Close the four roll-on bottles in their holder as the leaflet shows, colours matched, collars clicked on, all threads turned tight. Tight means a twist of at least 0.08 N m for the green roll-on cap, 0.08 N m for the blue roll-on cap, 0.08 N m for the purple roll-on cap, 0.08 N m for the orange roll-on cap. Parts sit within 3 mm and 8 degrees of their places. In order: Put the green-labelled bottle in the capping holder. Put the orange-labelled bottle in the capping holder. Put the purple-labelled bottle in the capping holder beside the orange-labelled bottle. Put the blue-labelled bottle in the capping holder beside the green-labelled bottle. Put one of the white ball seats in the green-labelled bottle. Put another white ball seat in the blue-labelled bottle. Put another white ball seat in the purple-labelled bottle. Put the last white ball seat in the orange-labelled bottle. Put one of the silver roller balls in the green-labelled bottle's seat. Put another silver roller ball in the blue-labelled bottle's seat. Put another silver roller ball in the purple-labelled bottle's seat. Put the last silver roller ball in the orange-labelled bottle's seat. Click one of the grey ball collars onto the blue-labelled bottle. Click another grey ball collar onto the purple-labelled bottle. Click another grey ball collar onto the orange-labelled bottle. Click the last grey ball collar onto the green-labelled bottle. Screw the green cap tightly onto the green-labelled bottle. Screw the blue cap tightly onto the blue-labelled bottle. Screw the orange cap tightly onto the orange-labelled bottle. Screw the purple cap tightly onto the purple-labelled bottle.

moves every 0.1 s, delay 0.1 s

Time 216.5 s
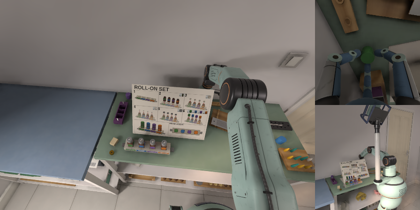C552 R573681400500600500425500434038t500473646i523513646m477514646e565580322

Rt500504500i496498500m504497500
Rt500499500i499499500m504497500
Rt500502499i497498498m503498498
Rt500505498i493495497m507496497
Ri493496497m506497497
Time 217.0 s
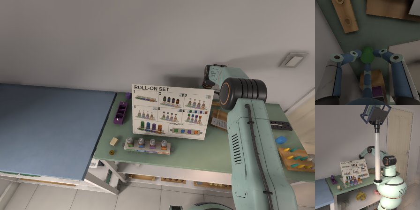C552 R573681400500600500425500434032t500475646i521512646m480511647e565580322

R500499500i495497498m504498498
R500494500
R500487500m505498498
R500483500i495497498m505497498
R500483500
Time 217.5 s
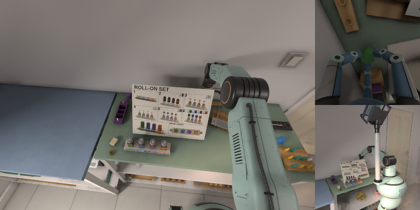C552 R573677400500600500425500434031t500476646i521512646m480512646e565578322

R500490500i494497498
hold
Ri494496498m506497498
Rt500505498
R498498499
R491487498500498500500
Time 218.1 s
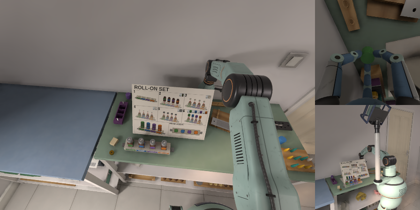C552 R573674400500600500425500434031t500476646i520512646m480511646e565575321

R483475497500495500500i493496497m506496497
R476465495500492500500t500505498
R472458494500490500500i493495497
R470455494500489500500t500506498
R470455493499488500500
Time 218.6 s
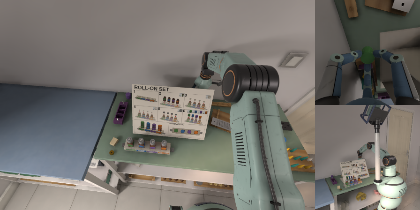C552 R563659398500600501433501426030t500477646i520512646m481511646e559563317

R470455493499488500500
R470455494499488500500
R470455494499488501500
R470456494500488501500
R469456493500488500500
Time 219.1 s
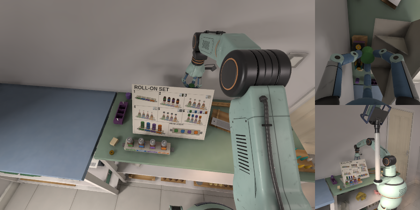C552 R547634394500600500451500413030t500477646i521511646m481511646e551549310

R468458490499488500500
R466464486499489500500
R463469480500489500500
R461479473500488501500
R461488468499488501500
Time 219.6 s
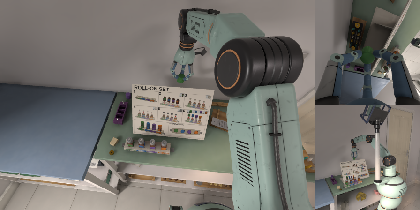C552 R528613387501600501472501404030t500477646i521511646m481511646e543539301

R461495465499489500500
R461501463500489500500
R462507462499488500500
R463512464499488500500
R463518466499488501500
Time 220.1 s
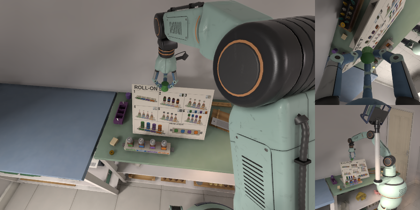C552 R509611369501600501492501400030t500477646i521511646m481511646e536528288

R465523467500488501500
R467526469500489500500
R467528469499489500500
R467529470499489501500
R468530471500488501500
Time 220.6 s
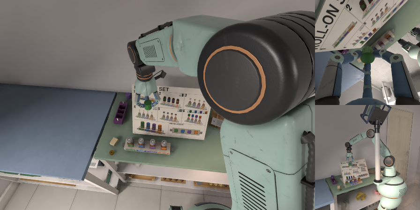C552 R487624349501600500517500401030t500477646i521511646m481511646e528525282

R468530470500488501500
R468529471500489501500
R470531472500489500500
R473533474500489500500
R481530482500493501500
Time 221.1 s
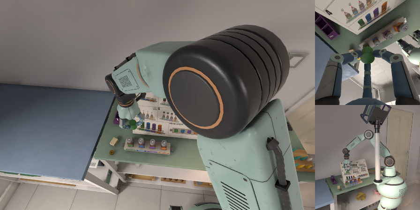C552 R469641333501600500538500408030t500477646i521511646m481511646e518529280

R490525491
R497515497
hold
R500500500
hold
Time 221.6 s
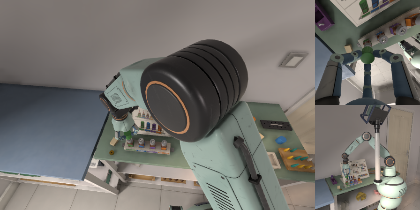C552 R464652327500600500544500410030t500477646i521511646m481511646e512533281

R500501500
R500505500
R500509499
R500511499
R500512499
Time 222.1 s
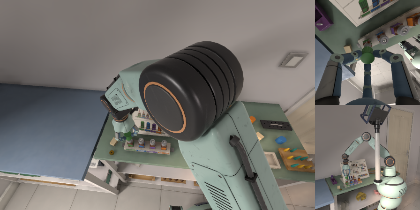C552 R464655327500600500544500410030t500477646i521511646m481511646e511534282

R500510500
R500508500
R500508500
R501509500
R501510500
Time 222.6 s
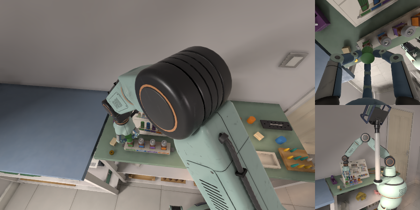C552 R464660327500600500544500410030t500477646i521511646m481511646e510536284

R500510500
R500509500
R500507500
R500504500
hold
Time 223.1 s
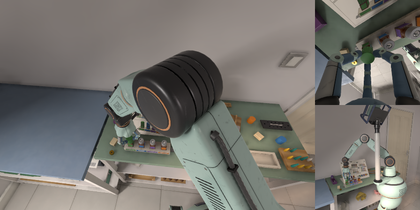C552 R464665327500600500544500410030t500477646i521511646m481511646e508539286

hold
R500500499500504500500i492495496m505497498
R500500499500523500500t500510496i488492494m510494496
R501500499500542499500t500513495i485490492m513492494
R501500500500552499500i485491492m514492494
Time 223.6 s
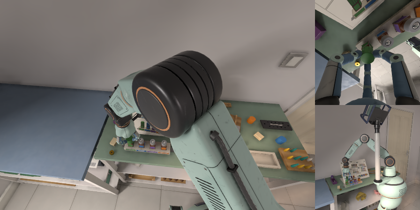C552 R464665327500600500521500402030t500477646i520511646m481511646e508539286

R500500500500554500500i484491492
R500500499500554500500m513492494
R500500499500554499500
R500500499500553499500
R500500500500553499500
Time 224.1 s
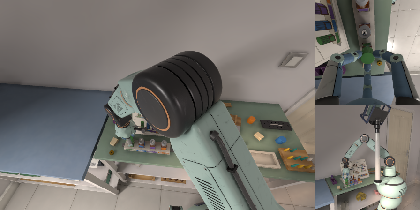C552 R464665327500600500428500431029t500477646i520511646m481511646e508539286

R500500500500553499500
R499500499500553500500
R499500499500553500500
R500500500500554500500
R500500500500554499500
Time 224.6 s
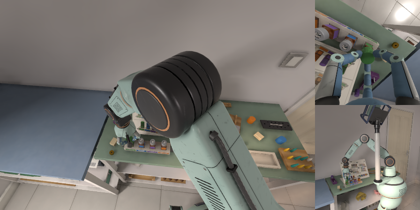C552 R464665326500600500403500525029t500477646i520511646m481511646e508539286

R500500500500553499500
R499500500500553500500
R499500500500554500500
R500500500500554500500
R500500500500554500500
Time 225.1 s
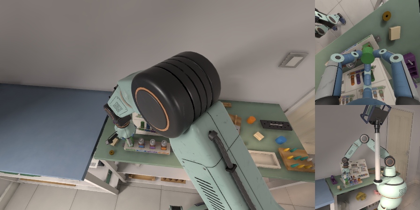C552 R463665326500600500471500596029t500478646i520511646m481511646e508540286

R500500500500554499500
R500500501501554499500
R500500501501553500500
R500500500500554500500
R500500500500554500500
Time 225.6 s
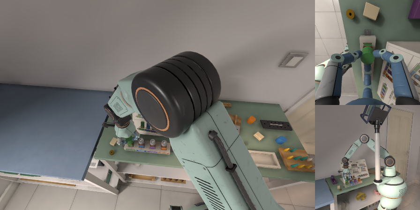C552 R464665327500600500566500575029t500478646i520511646m481511646e508540286

R500500500501554499500
R500500500500553499500
R500500500500554500500
R501500500501554500500
R501500500501550499500
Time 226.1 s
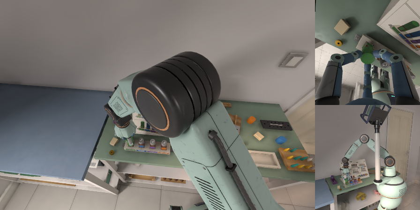C552 R464666327500600500598500482029t500478646i520511646m481511646e508540286

R500500500500532499500
hold
hold
hold
R500500500500500500500t500506497i492495496m507496497
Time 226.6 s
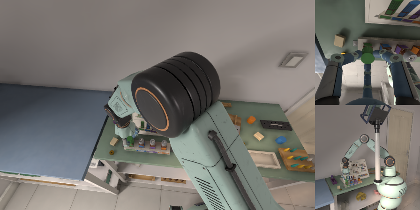C552 R464666327500600500585500447029t500478646i520511646m481511646e508540286

Rt500501500i499500500m501500500
Rt500498500i502501500m498501500
Rt500496500i503502500m496502500
R500500500
Ri502501500m498501500
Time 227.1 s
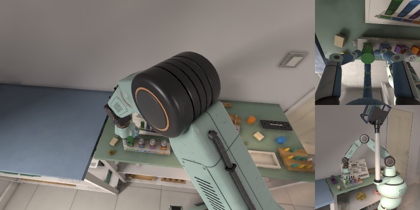C552 R464666327500600500585500447035t500475646i522513646m478513646e508540286

Rm498501500
Rt500499500
R500498500500488500500
R500495499500465500500t500498500i501501500
R500495499500450501500m499500500
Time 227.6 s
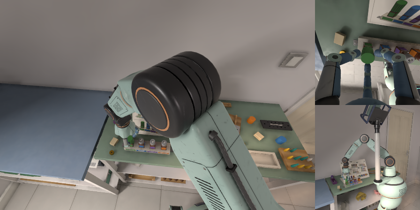C552 R464665327500600500592500460039t500472646i524514646m476514646e508539286

R500498500499445501500
R500500500499445500500
R500500500500445500500
R500500500500445501500
R500500500499444501500
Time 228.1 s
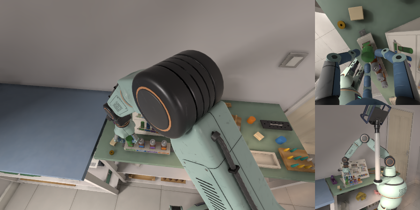C552 R464664327500600500581500559041t500471646i525515646m475514646e508539285

R500500500499445500500
R500500500500445500500
R500500500500444501500
R500500500500445501500
R500500500499444500500
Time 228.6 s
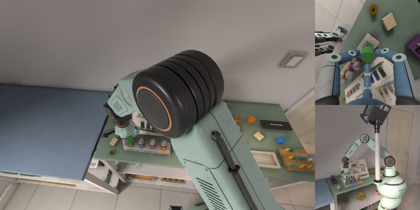C552 R464664327500600500489500599041t500471646i525515646m475514646e508539285

R500500500499445500500
R500500500500445501500
R500500500500445501500
R500500500500445500500
R500500500500445500500
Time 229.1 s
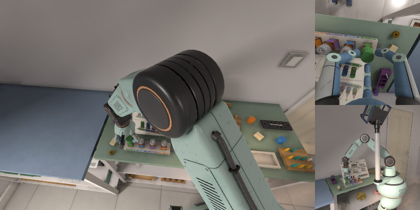C552 R464664327500600500408500539041t500471646i525515646m475514646e508539285

R500500500500446500500
R500500500500445500500
R500500500499444500500
R500500500499444500500
R500500500500444501500
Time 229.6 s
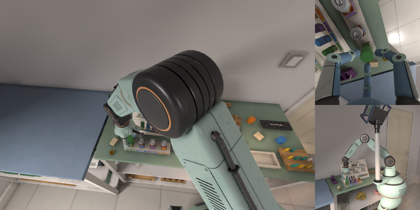C552 R464664327500600500421500439041t500471646i525515646m475514646e508539285

R500500500500446501500
R500500500500444500500
R500500500500445500500
R500501500500444501500
R500504500500445501500
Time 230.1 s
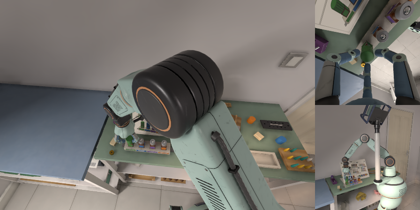C552 R464664327500600500514500401041t500471646i525515646m475514646e508539285

R500504500500458500500t500504500i497498500m504498500
R500502500500480500500
hold
Rt500503500i497498500m504498500
Rt500503500i497498500m504498500
Rt500499500i496498500
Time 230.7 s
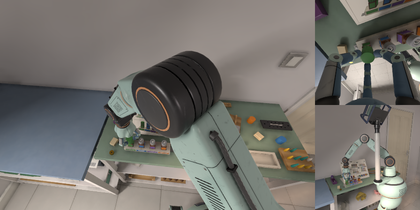C552 R464665327500600500559500419033t500475646i522513646m479512646e508539286

Rt500501500i497498499m503498499
Rt500507498i491495496m509495496
Rt500513495i486492492m514492492
Rt500513495i485491492m516491492
hold
hold
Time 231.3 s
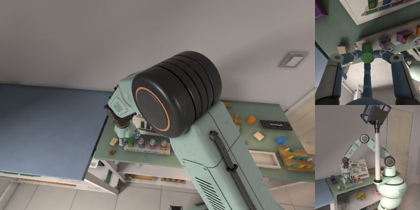C552 R464665327500600500559500419029t500477646i520512646m481510646e508539286

R500500500500523500500m514492493
R500500500500547499500
R500500500500555499500
R500500500500554500500
R500500500500555500500
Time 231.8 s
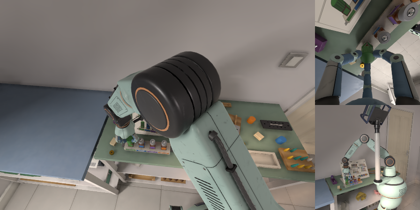C552 R464665327500600500497500400029t500477646i520511646m481510646e508539286

R500500500500555499500
R500500500500555499500
R500500500500555499500
R501500500500556499500
R501500499501555500500
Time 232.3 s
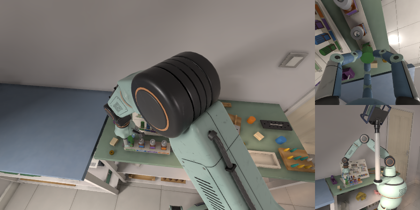C552 R464665327500600500412500453029t500477646i520511646m481510646e508540286

R500500499501556500500
R500500500500555500500
R500500500500555500500
R500500500500554499500
R500500500500555499500
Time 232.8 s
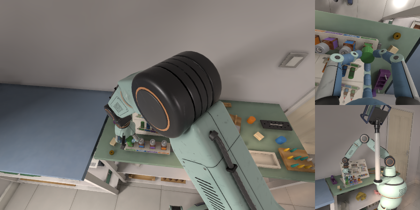C552 R464665327500600500416500554029t500477646i520511646m481510646e508539286

R500500500500556500500
R500500500500555500500
R500500500500555500500
R500500500500554500500
R500500500500555500500
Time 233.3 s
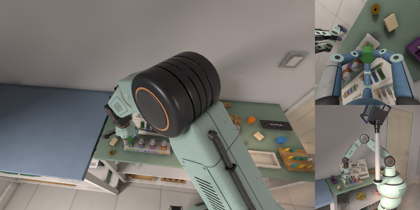C552 R464666327500600500505500600029t500477646i520511646m481510646e508540286

R500500500501556499500
R500500500501555499500
R499500499500555500500
R500500500500555500500
R500500500501555500500
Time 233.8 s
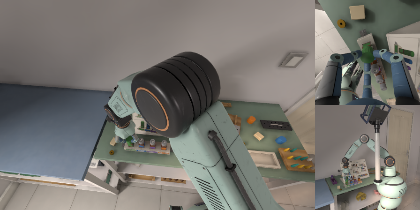C552 R464666327500600500590500544029t500477646i520511646m481510646e508540286

R500500500501555499500
R500500500500554499500
R500500500500551500500
R500500500500532500500
R500500500500511500500
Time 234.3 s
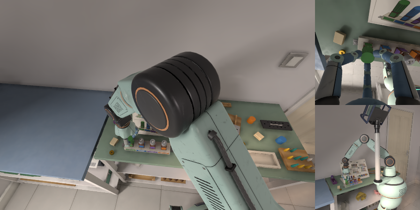C552 R464666327500600500587500451029t500477646i520511646m481510646e508540286

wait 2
Rt500509496i489494495m510494495
Rt500503499i496498499m504498499
Rt500499500i501500500m499501500
Rt500497500i503501500m497502500
Rt500496500i503501500
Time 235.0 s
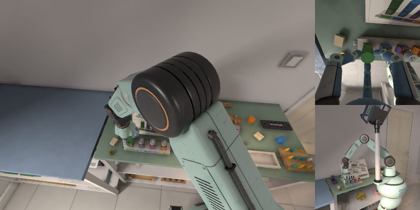C552 R464666327500600500585500447032t500475646i522512646m480511646e508540286

R500500500
Rt500499500i501501500
Rm498501500
R500500500500496500500t500499500m497502500
R500498500500479500500i501501500
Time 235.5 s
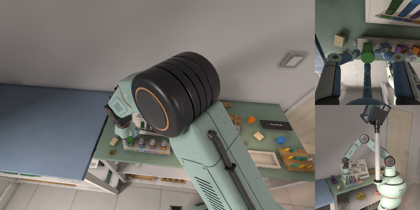C552 R464666327500600500585500448038t500472646i524513646m478513646e508540286

R500496500500460500500
R500496500500451500500
R500499500500450500500
R500500500499450501500
R500500500499450501500
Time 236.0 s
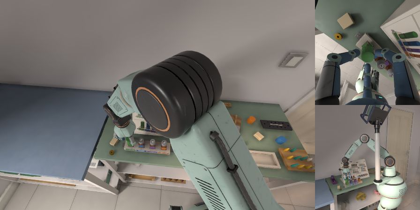C552 R464665327500600500597500523041t500471646i525514646m475514646e508539286

R500500500500451500500
R500500500500451500500
R500500500499450501500
R500501500499450501500
R500503500500450500500
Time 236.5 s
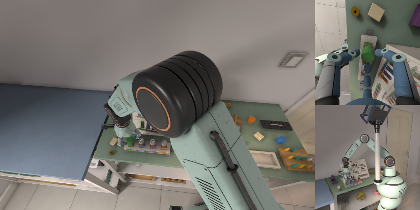C552 R464665327500600500539500592041t500471646i525514646m475514646e508539286

R500504500500453500500t500504500i496498500m503498500
R500503500500470500500
Rt500504500
Rt500504500i496498500m503498500
Rt500504500i496498500m503498500
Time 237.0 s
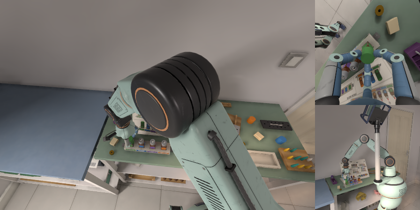C552 R464666327500600500485500599034t500476646i521512646m478513646e507540286

Rt500504500i499499500m499501500
Rt500502499i496498498m504498499
Rt500507497i490494495m510494496
Rt500510495i486492493m515491493
Rt500508496i489494495m511494495
hold
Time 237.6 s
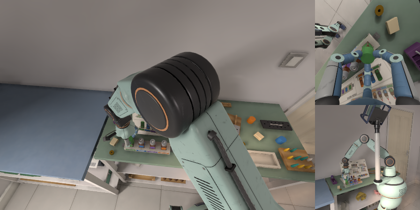C552 R464666327500600500485500599030t500478646i520511646m479512646e507540286

Ri489494495
Rt500508497m511494495
Ri488493495
Rt500509497m511493495
R500499500500503500500m512493495
R500500500500518500500i488493494
R500500500500534500500t500510496i487493494m513493494
R500500500500542500500i486492493
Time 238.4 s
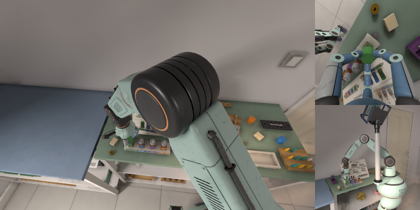C552 R464666327500600500504500600030t500478646i520511646m480512646e507540286

R500500500500544500500t500512495i485492492m514491493
R500500500500543500500
R500500500500543500500
R500499500501544499500i484493493
R500499500501540499500t500509496i486496494m511491494
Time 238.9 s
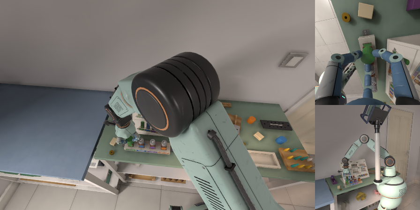C552 R464666327500600500576500565029t500478646i521509646m481513646e508540286

R500500499500525500500t500511496i483496493m511489494
R500500499500509500500t500511495i482497492m511487493
R500499500500502500500i481498492m510485493
Ri480499492m510484493
Rt500508497i485499495m509491495
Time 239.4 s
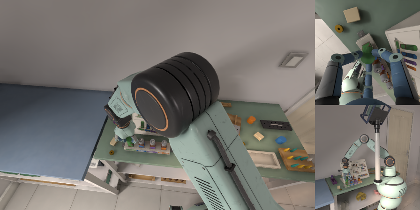C552 R464666327500600500592500540029t500478646i521508646m482515645e507540286

Rt500503499i495500499m503496499
Rt500499500i501500500m499501500
Rt500497500i503502500m497501500
Rt500497500
hold
hold
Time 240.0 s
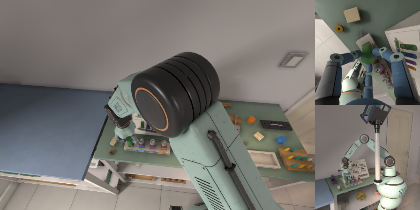C552 R464666327500600500592500539035t500476646i524509646m480517646e507540286

Rt500498500i500502500m499499500
Ri500503500m498498500
Rt500498501i500503501m497498501
Ri500503501
Rm498499501
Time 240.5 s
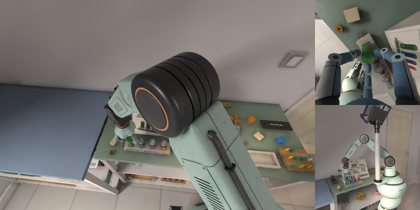C552 R464666327500600500592500539039t500473647i524513647m477515646e507540286

Rt500499500i500501500
R500498500
R500485500
R504473500500498500500t500495500i504503500m495502500
R522479500500492500500
R542490501500485500500m496502500
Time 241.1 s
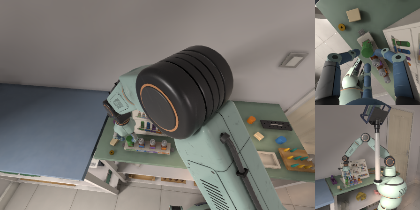C552 R466658327500600500591500542044t500469647i526515647m474515647e510536284

R551497501500482500500i502501500
R552499501500482500500
R552500501499482500500
R553500501499481499500
R553500502500481499500
